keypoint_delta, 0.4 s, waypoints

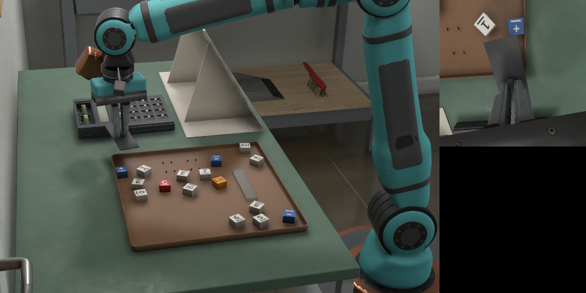R -203 716 1440, 1 100 -1, -92 0 -39, 7. Base. Camera 791, 1 46 89, 100 -2 0

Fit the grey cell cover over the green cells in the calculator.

R420501631493501496504501506 B500500500
